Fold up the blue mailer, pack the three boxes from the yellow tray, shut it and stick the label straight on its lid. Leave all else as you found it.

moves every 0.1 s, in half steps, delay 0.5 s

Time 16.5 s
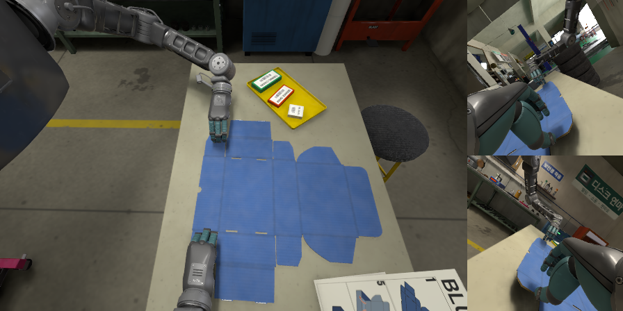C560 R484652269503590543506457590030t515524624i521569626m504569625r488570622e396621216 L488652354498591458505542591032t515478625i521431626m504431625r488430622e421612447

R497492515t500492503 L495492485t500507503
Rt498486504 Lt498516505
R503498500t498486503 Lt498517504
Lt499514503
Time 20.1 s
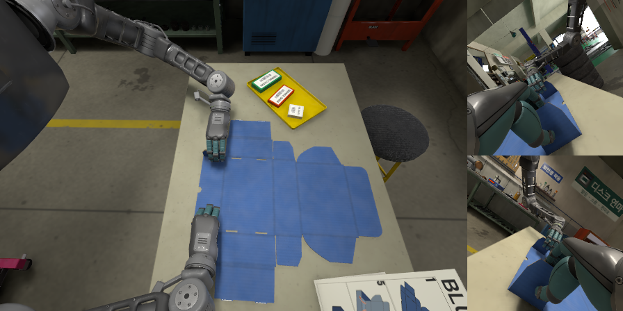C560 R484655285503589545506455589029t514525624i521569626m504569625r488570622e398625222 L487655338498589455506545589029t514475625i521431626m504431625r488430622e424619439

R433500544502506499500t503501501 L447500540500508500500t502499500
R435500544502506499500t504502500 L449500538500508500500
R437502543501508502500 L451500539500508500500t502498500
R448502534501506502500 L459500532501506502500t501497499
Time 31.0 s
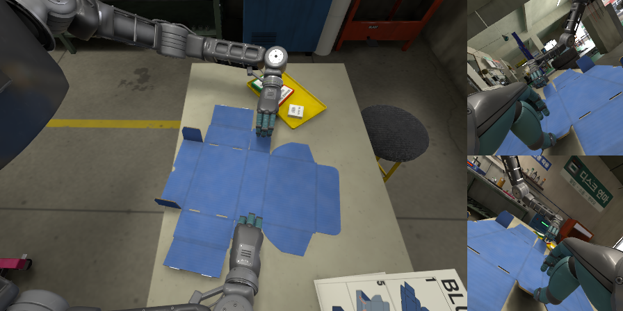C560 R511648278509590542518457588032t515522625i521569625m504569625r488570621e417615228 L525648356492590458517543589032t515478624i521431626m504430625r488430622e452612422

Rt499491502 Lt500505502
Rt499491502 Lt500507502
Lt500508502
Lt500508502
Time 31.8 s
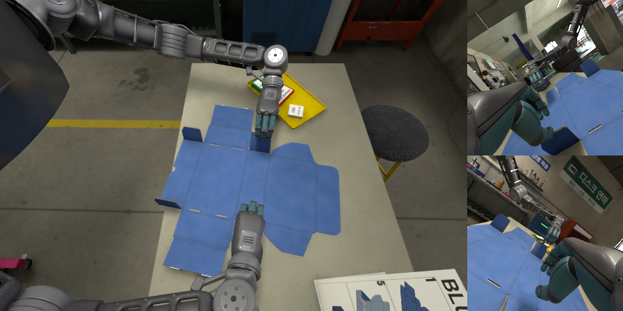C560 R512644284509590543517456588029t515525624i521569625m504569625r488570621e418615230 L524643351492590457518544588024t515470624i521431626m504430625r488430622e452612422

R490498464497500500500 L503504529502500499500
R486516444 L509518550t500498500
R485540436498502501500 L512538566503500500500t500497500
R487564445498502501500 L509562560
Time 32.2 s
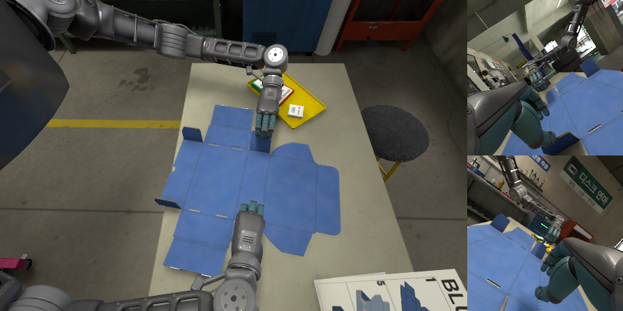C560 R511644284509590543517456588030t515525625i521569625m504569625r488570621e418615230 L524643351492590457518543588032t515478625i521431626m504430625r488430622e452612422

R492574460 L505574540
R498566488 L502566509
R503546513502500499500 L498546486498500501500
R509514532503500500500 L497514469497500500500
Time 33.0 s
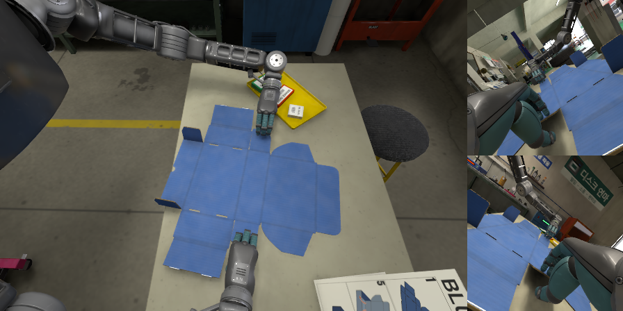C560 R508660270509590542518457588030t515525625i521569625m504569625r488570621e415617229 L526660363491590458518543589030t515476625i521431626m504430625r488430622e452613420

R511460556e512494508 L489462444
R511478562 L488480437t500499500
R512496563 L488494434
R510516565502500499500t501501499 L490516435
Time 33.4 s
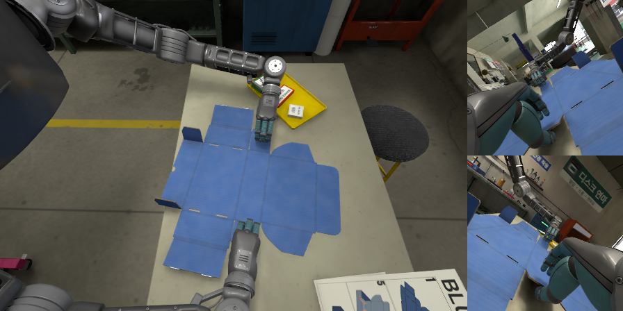C560 R510657277509589544518455588030t514524625i521569625m504569625r488570621e416618231 L525656356491590456518544588030t515476625i521431626m504430625r488430622e452614419

R512530561 L489530441
R507542549 L490542451t499500500
R507542536 L490544464
R503536521t500499501 L495534478
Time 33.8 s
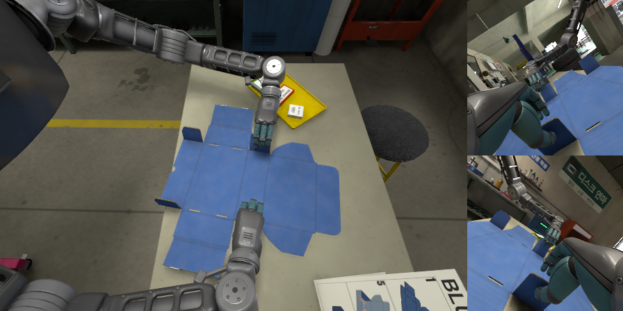C560 R512650290509589544518455587030t515524625i521569625m504569625r488570621e419617234 L522650343491589456518545587030t515476625i521431626m504430625r488430622e452615418

R502522512t500499501 L498522488
R501510504 L502510496
hold
hold
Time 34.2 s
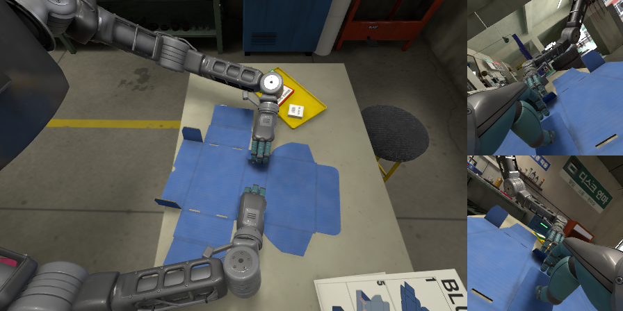C560 R514656300509589545518454587029t515526624i521569625m504569625r488570621e421617240 L521655334491589456518545587029t515475624i521431626m504430625r488430622e452618413

L496506498t498502500
hold
R499498498t498498500 L497502500t499503500
R496486495 L497492503
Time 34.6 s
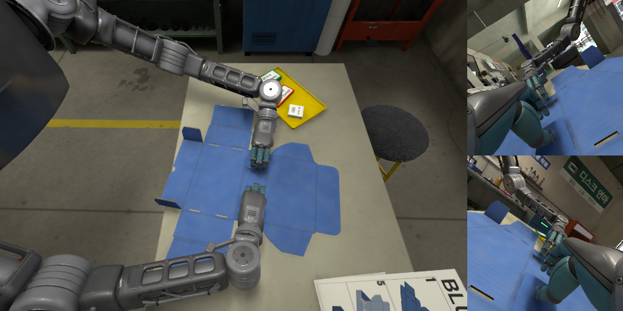C560 R515659302509589545518454587029t516525624i521569625m504569625r488570621e422618243 L521659332491589456518545587028t516474624i521431626m504430625r488430622e452619411

R494466487 L499476508t499504501
R495448475500498500500 L500456516
R493440464t500499501 L505448525e502480530
R487444454 L507450536t501500500
R468454453495498497500t501501500 L508458543501498502500t501498500
R437460469487494490500e453506435 L505464543505498503500
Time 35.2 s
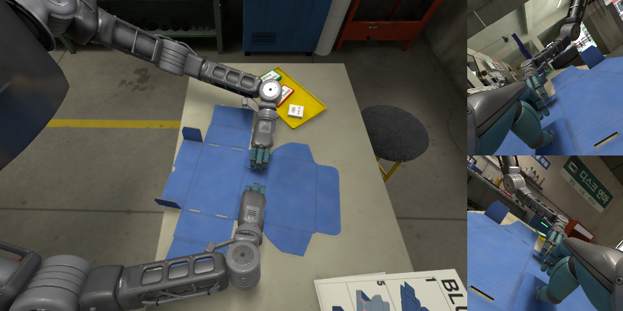C560 R515657301509589545518454587030t514524624i521569625m504569625r488570621e422618242 L520658332491589456518545588029t514475624i521431626m504430625r488430622e452619412

R407468490478490487500 L503474537512494508500
R383482508473488484500 L501480526523492515500
R371494518470488481500 L499486517532488520500
R365502523466486479500 L498488510537486521500
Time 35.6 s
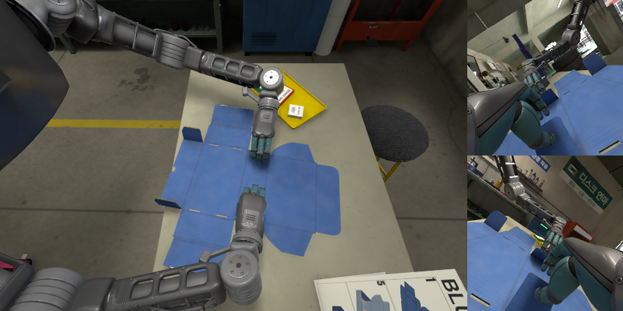C560 R512646294509589544517455588031t514523625i521569625m504569625r488570621e418617234 L521648338492589456518545588032t514478625i521431626m504430625r488430622e452615417

R365504520466486479500 L497490508538484520500
R367506519468484480500 L498492507538486523500
R378504517472486482500 L498492507534486518500
R405502515479490484500 L498494504526490515500
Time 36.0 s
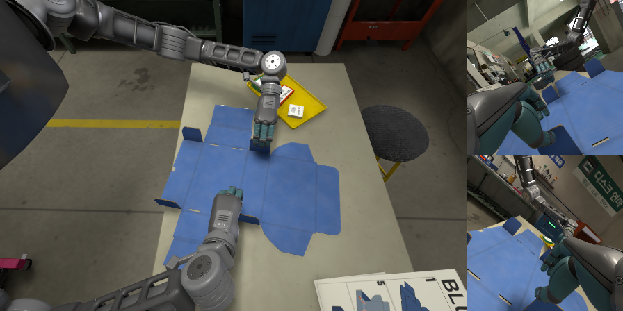C560 R497641291515593533509466593030t515524624i521569625m504569625r488570621e408619223 L522644344488592463512538592030t515476625i521431626m504430625r488430622e453612421

R438502511487494490500 L498496504516494510500
R470502505493496495500
R493500501
hold
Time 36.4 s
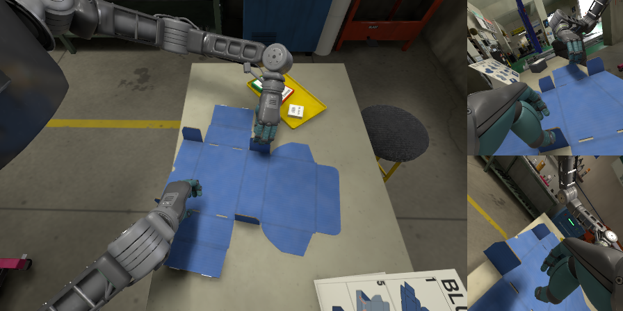C560 R471642294527595512497488599030t515524624i521569625m504569625r488570621e392619212 L521642347478597486499514599030t515476625i521431626m504430625r488430622e457606421

hold
R498512501501500489500 L504512499500500513500
R498526504502500475500 L509524498498500525500
R494540505504502462500 L509538495497500539500
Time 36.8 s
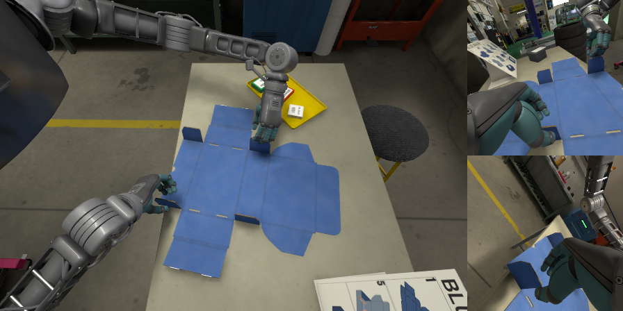C560 R457642296535594503492500600030t515524624i521569625m504569625r488570621e385618208 L520641349471596498493500600030t515476625i521431626m504430625r488430622e460604420

R494544505505502456500 L509544495495502544500
R495542507503500463500 L506542492497502537500
R498532507502500475500 L503532492498500523500
R501518504501500486500 L502518496499500511500
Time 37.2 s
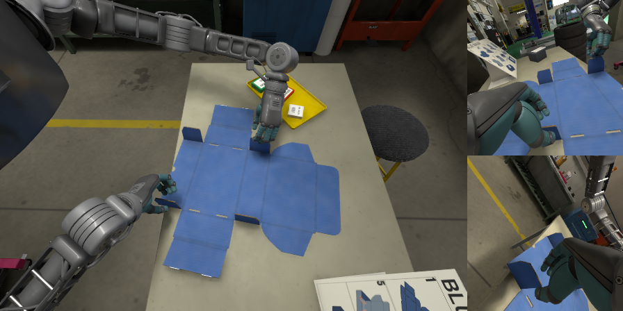C560 R457644296539592503492500600030t515524624i521569625m504569625r488570621e382618207 L521642349466594498493500600030t515476625i521431626m504430625r488430622e462604416

R500508503 L501508502
hold
R500500500
hold
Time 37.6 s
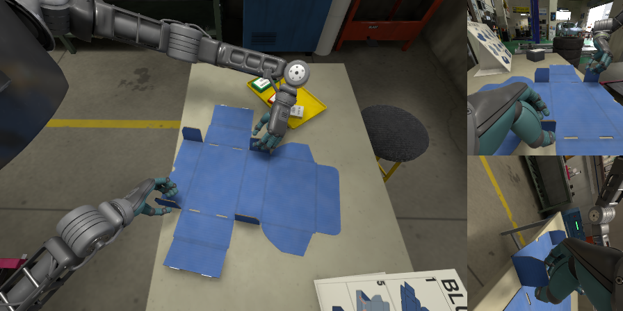C560 R457651297560580504493500600030t515524624i521569625m504569625r488570621e372619206 L521649347444583496494500600030t515476625i521431626m504430625r488430622e467603404

Rt500505500i500496500m500496500r500496500 Lt500494500i500506500m500504501r500505500
hold
Rt500505500i500495500m500496500r500496500 Lt500494500i500506500m500505500r500505500
Rt500505500i500495500m500496500r500496500 Lt500494500i500506500m500506500r500506500
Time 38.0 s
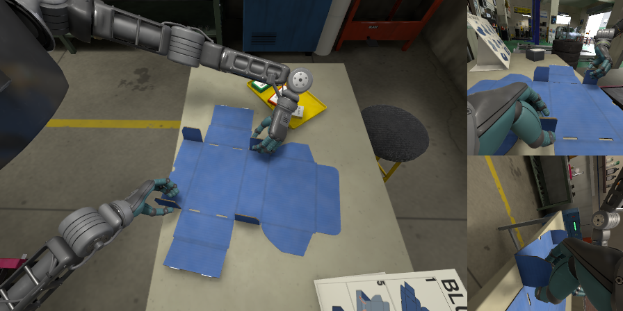C560 R458653298565576505493500600030t515524624i521569625m504569625r488570621e369620207 L521651347440580496494500600030t515476625i521431626m504430625r488430622e468602400

Rt500504500i500495500m500496500r500496500 Lt500495500i500506500m500506500r500505500
Rt500504500i500495500m500496500r500496500 Lt500495500i500506500m500506500r500506500
Rt500505500i500495500m500496500r500496500 Lt500494500i500506500m500506500r500506500
Ri500495500m500496500r500496500 Lt500494500i500506500m500506500r500506500
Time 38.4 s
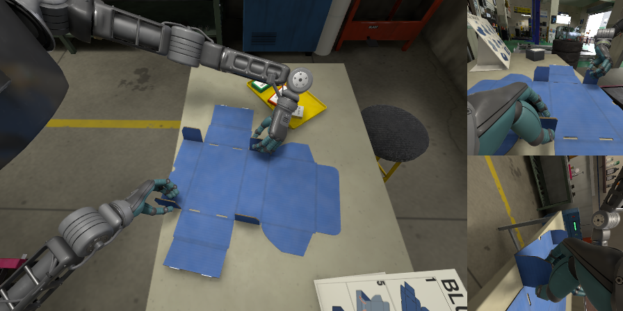C560 R458653298564576505493500600023t515528624i521566625m504566625r488567621e369620207 L521651347440580496494500600021t515471625i521436626m504434626r488434622e468602400

Rt500505500i500495500m500496500r500496500 Lt500499499i500507499m500506499r500501499
Rt500505500i500495500m500495500r500496500 Lt500497499i500504499r500503499
Rt500505500i500495500m500495500r500496500 Lt502481493i499509496m500504497r500505498
Rt500500499i500499500m500495500r500496500 Lt504466484i499515492m500507495r501505498
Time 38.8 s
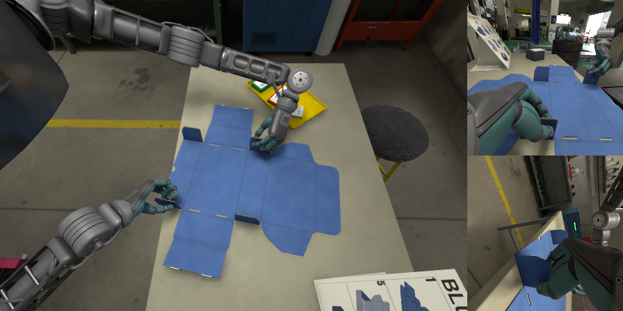C560 R458653298564576505493500600011t515534625i521559625m504561625r488562621e369620207 L521651347440580496494500600007t515465625i521443626m504442626r488441622e468602400

Rt500502499i500498499m500498500r500495500 Lt507457475i498520488m501511493r501508497
Rt502518493i499489495m500497498r500493500 Lt507459476i500521488
Rt504534485i498481492m500494496 Lt507460477
Rt506542476i498475487m501491494
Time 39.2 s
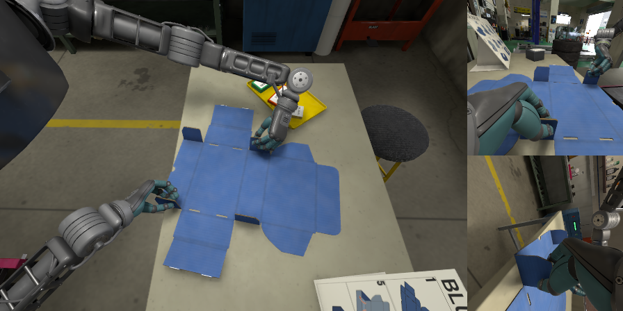C560 R458653298564576505493500600002t515538625i521555626m504555625r488557621e369620207 L521651347440580496494500600001t515464625i521450625m504446625r487442622e468602400

Ri496473486m501490494r501494497
Rr501493497 Lr501509496
Rt504538477i497472485
hold
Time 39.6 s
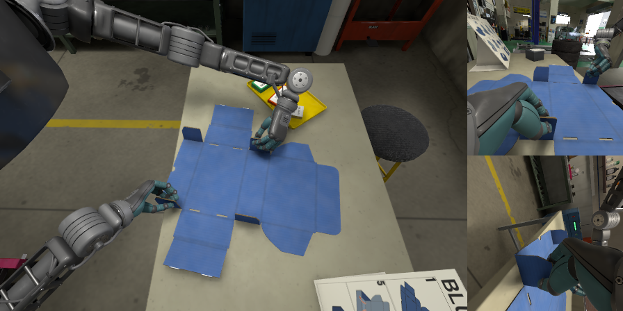C560 R458653298565576505493500600000t516540624i522554626m504552624r487550622e369620207 L521651347440580496495501600000t514460624i520450624m505446624r487442622e468602400

hold
R510502499503500513500 L491502502500498487500
R519504497506500526500 L481504506496498474500
R526504496507500536500 L474504509494498465500
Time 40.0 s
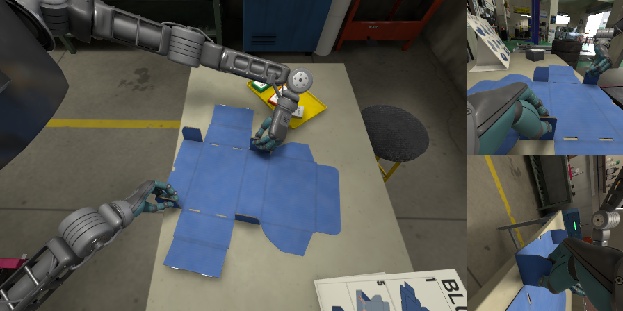C560 R458653298564576505493500600000t516542624i522554626m504552624r487549622e369620207 L521651347440580496495501600000t514460624i520450624m505446624r487442622e468602400

R527506495507502539500 L471504509493500461500t507462478
R530506493508502543500 L467506507493500458500
R532508491509502548500 L464508510492498454500e436516589
R535510491509502550500t506539476i498474486m500491495 L461512510493498451500
R536514493509502553500 L459514511493500451500
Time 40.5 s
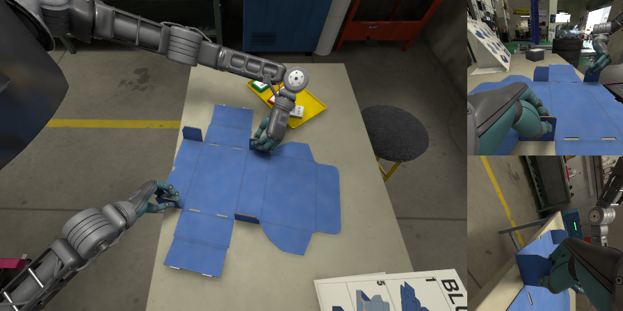C560 R459652298556583507492496600000t516542624i521554626m504552624r487549622e375619207 L520651347449586494495503600000t514460624i520450624m505446625r487442622e462606410

R536514493509500553500 L458516509491502455500
R535516491509500550500 L461518510490502461500
R532518494507502539500 L461520510491502471500
R529520494505502525500 L464524510492504478500
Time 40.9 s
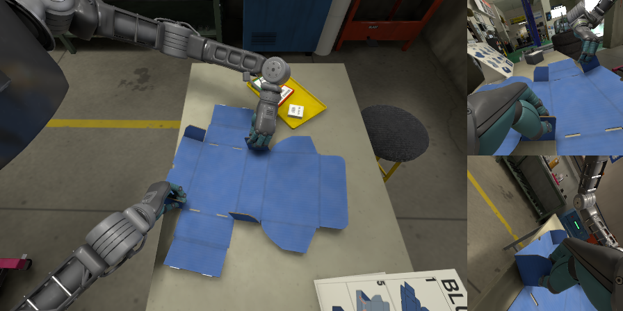C560 R463652297533594512494489599000t516542624i521554626m504552624r487549622e384619209 L516651348473596490496510599000t515460624i520449624m505446625r487442622e454609422

R526522494503502516500 L467526507493504485500
R526524494502502514500t504538477m502490495r502494497 L467530507495504488500
R525528495502502514500 L470534507498504491500i499523487m500511495r502508497
R525530495502502512500 L470538507498504491500
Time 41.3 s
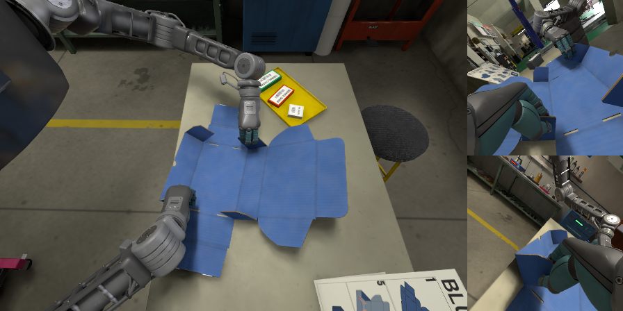C560 R468652296499598518498482598000t516542624i521555626m503552624r487549622e397620215 L511651349503598483501517598000t515460624i520449624m505446625r487442622e442610436

R520530493501502510500 L470542507495502488500r501505498
R519532494501502507500 L471544506497500484500
R515532495500500506500m501489493r502492496 L477544507497500484500t507461477i499521488r500503499
R510530497498500504500 L481540506498500486500
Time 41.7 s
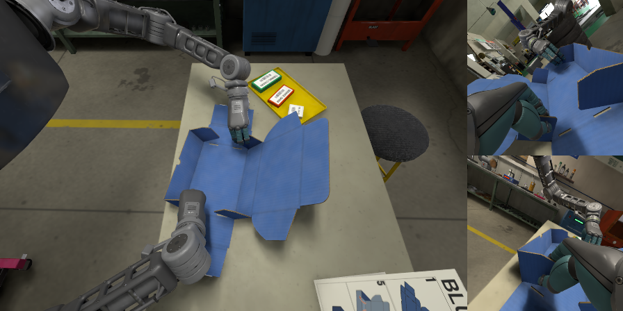C560 R472655295484596522502478598000t517543623i522555626m503552624r487550622e404620220 L506653350516596477507522597000t514460624i520449624m505446624r487443621e434609442

R507524496498502501500 L487534506
Rt502536478m501488492r501491495
hold
Rt501536478r501492496 L497518503
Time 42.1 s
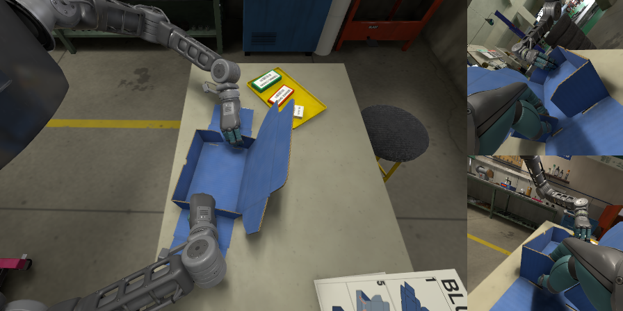C560 R476659294473593525505476597000t517543623i522555626m504553625r487550623e409620225 L502657351529592473512524596000t514460624i520449625m506446624r488443620e427609446

Rr502495497
R502512499498500494500 L495518504500498500500
R503512500 L491520505499494493500
R503512500498498494500t500536478m503488492r501492496 L490524506500492484500
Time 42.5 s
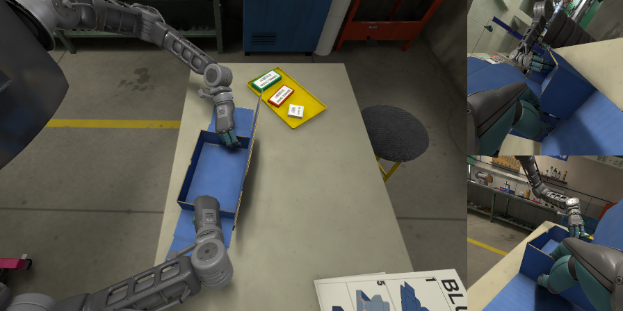C560 R477661294470592525506475597000t518543623i522555626m503552625r487549622e410620227 L501660351535589472514525596000t513459623i520449625m506446623r488443620e424610447

L490524503497492479500
L490522503498492476500
Rm504487492r501495497 L491520505497492479500
L493518504498494486500
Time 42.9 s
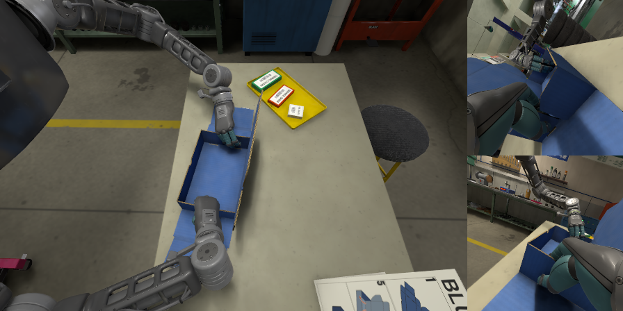C560 R477661294470592525505475597000t518543623i522555626m502552625r488549622e410620227 L501660351538588471514525596000t513459623i520449625m506446624r488442620e424610447

L495516504500496494500m499512494r501506498
hold
Lt508463478r501507497
Rt499536478m503487491
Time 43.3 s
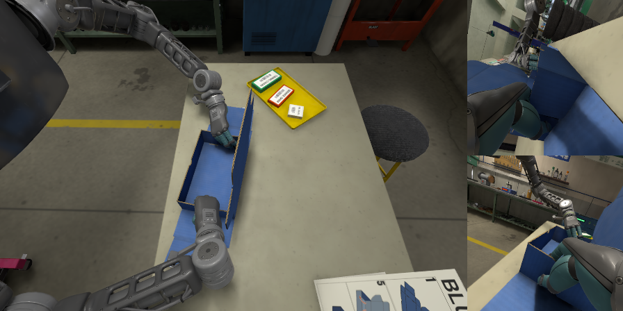C560 R477661294470592524504475597000t518543623i522555626m502552624r487548622e411619227 L500661351556578472513525596000t513459623i520449625m506445624r488441621e417609450

Rt499528485i498479490m502490493r501496498
Rt499510496i499493497m501497498r501499499
Rt500499500i501501500m500501500r500501500
Rt500497500i501503500m500503500r500503500
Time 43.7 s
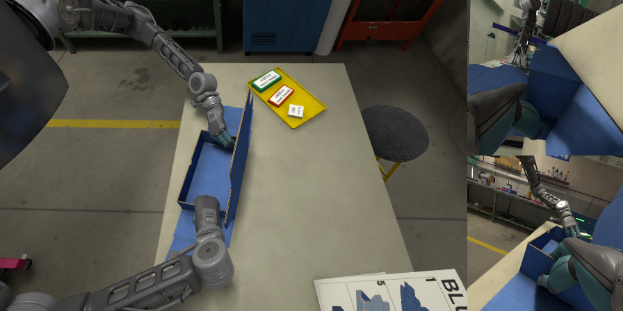C560 R477661294470592524504476597000t518543623i521555626m502552624r487549622e411619227 L500661351559576473513525596000t513459623i520449625m504445624r488441621e415610450

Rt499495500i500504500m500505500r500505500
R500508500499502498500t497482500i500515499m500517500r500519501
Rt497481500i500513499m501515500r500516500
Rt498487501i500508500m502510501r500514500
Rt498492501i499501500m502503500r501508499
Rt497493502m501500500r501504500
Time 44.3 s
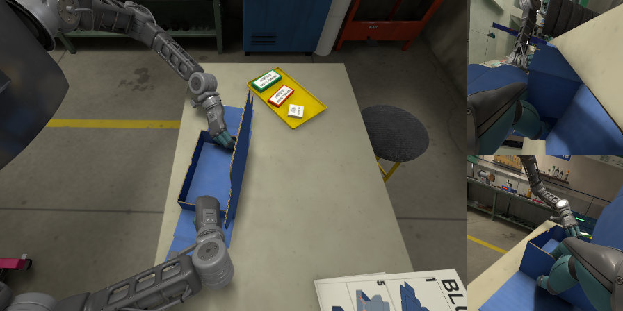C560 R478662294472593524504476597002t519540623i522559626m502555625r487551622e410620227 L500661351559576473513525596000t513459623i520449625m504445624r488441621e416610450

Rt497493502
Rt497492502r500499500
R497506500t496491501r500499500
Rt496491501 Lm501513494r500508496
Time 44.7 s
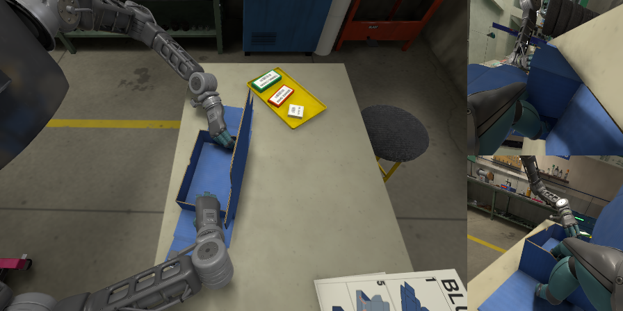C560 R478662294472593524504476597027t517528623i522571626m503570625r487567622e410620227 L500661351559576473513525596000t513459623i520449625m504445624r488441621e416610450

Rt496490501
Rt496490501
R497498500t495489501
R496482498499500496500
R496456498501502489500t496490501
R494428502500504482500t500500501
R494418490503508476500t503506500
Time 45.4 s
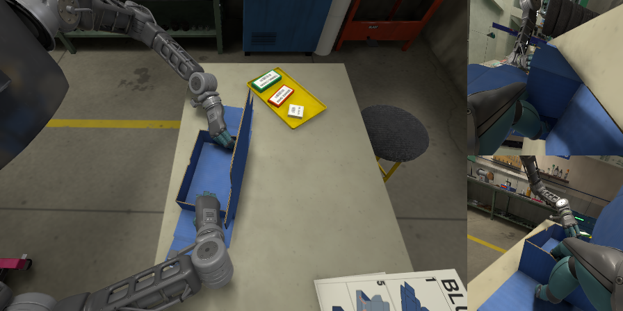C560 R478662294472593524504476597028t516527624i521570625m504569625r488570622e410620227 L500661351559576473513525596000t513459623i520449625m504445624r487441621e416610450

R496420467509512474500t503507499
R498438433519518476500t502505499 Lt509464479i499522489
R504458402529524478500
R503482380535524483500
